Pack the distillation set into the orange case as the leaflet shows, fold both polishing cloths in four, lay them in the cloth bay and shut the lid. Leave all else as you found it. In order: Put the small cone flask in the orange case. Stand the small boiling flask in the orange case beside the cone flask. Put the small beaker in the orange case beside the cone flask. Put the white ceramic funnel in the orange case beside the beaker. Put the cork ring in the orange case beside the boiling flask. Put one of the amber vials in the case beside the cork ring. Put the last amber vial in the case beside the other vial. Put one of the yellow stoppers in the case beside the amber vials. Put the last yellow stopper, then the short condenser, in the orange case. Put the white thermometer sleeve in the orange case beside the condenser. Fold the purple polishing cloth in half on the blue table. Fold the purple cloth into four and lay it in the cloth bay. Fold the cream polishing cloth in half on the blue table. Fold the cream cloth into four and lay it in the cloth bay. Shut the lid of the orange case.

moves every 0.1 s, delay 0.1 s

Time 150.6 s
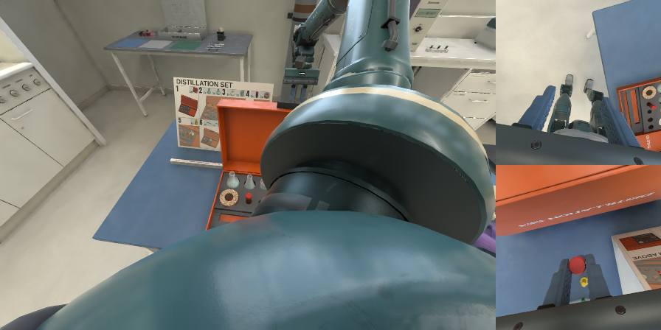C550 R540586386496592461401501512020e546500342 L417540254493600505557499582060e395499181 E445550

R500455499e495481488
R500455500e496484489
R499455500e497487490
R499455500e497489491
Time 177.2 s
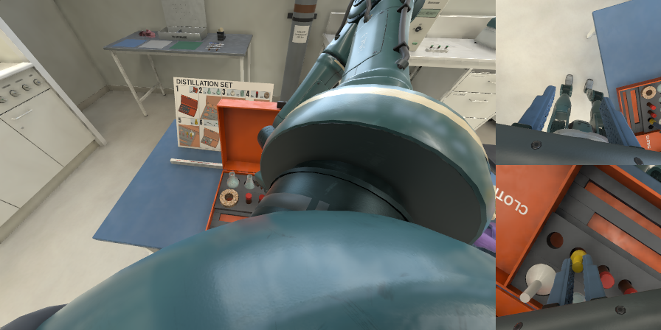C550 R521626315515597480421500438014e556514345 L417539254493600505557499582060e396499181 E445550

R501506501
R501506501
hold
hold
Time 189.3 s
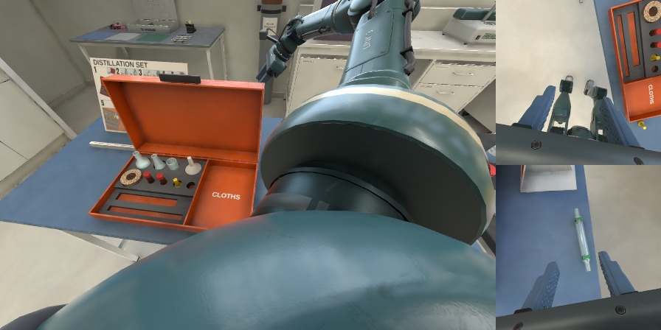C550 R506580423443581515503484599054e556514345 L417541254493600505557499582060e395500181 E445550

R500518500e500519499 L500519500e500519500
R500518500e500518499 L500518500e501519500
R500518500e500519499 L500518500e501520500
R500516500e500518499 L500516500e501519500
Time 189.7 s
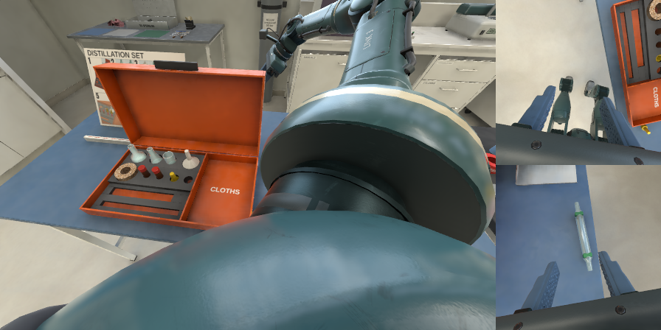C550 R506580423443581514503485599054e556514345 L417541254493600505557499582060e395500181 E445550

R500510500e500512499 L500510500e501513500
hold
L500500500
hold
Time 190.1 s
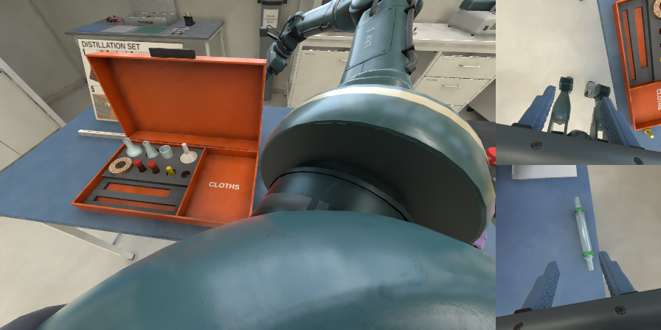C550 R506578423443581514503485599054e556513345 L417540254493600505557499582060e395499181 E445550

R500501500500501500500
hold
hold
R502500501
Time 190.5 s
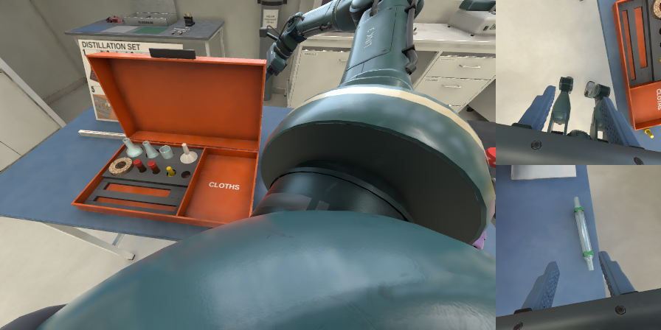C550 R506578423443581515504484599054e556513345 L417540254493600505557499582060e395500181 E445550

R506500502
R510500502500502500500
R513500503501503501500e510505497
R516500503501503501500e512507497
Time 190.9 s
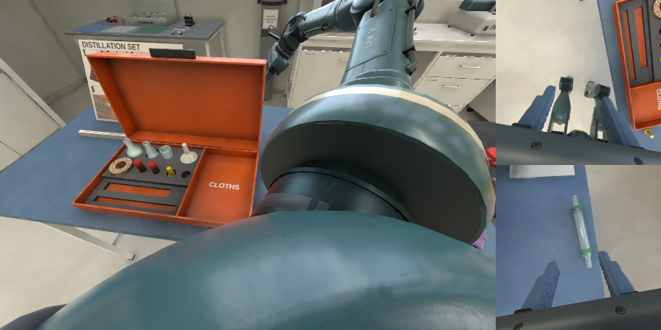C550 R508578423443581516505484599054e557514345 L417540254493600505557499582060e395500181 E445550

R519502504500503501500e511508497
R520503504500504501500e513509497
R521505503500504501500e514511496
R522507502499504501500e514513495
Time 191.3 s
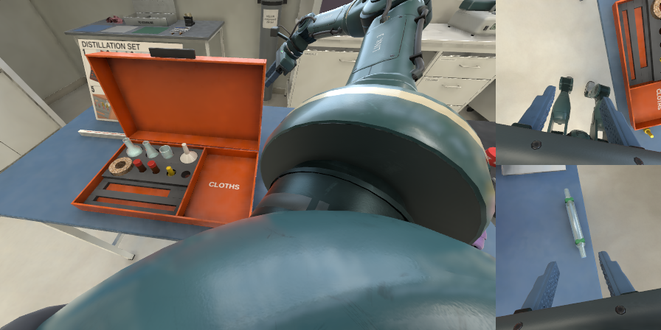C550 R516578425443580519510484598054e562517343 L417540254493600505557499582060e395499181 E445550

R521510501499504501500e514515496
R518513501499504501500e512516498
R514516501498504502500e510519497
R511518500497503502500e508522498
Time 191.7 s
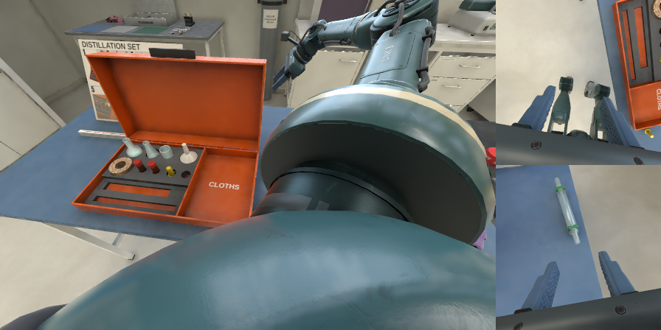C550 R524582426442579522516485598054e568523342 L417540254493600505557499582060e395500181 E445550

R506520499497502501500e505520499
R500520499498502501500e503520502
R494520499498501501500e501522503
R488519500497499501500
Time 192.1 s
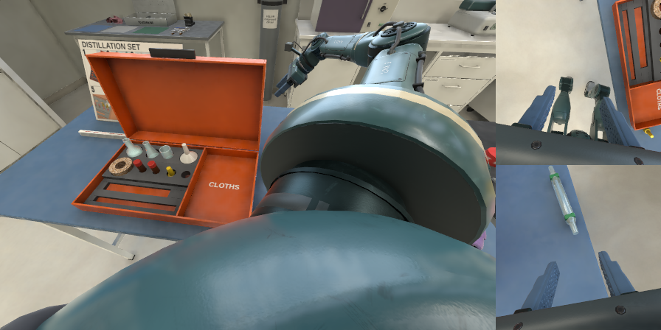C550 R527590426441578521520489597054e570532342 L417540254493600505557499582060e395500181 E445550

R484517500
R480515501498498500500
R476511501499497500500
R473508502500497500500e486512508 Le500500499
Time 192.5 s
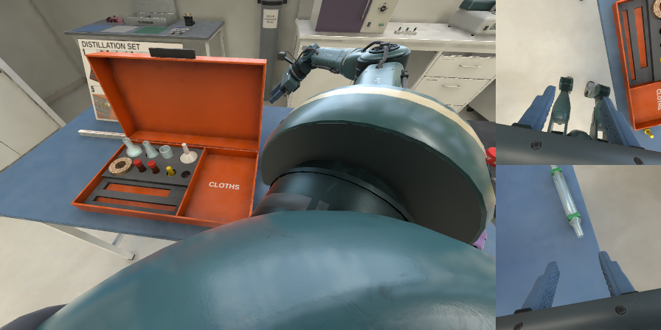C550 R521597426440578517518493598054e567540344 L417540254493600505557499582060e395500181 E445550

R471503503501496500500e485507508
R468498505501496499500e481506509
R468496505501496498500e480505509
R473494505502496498500e483502507
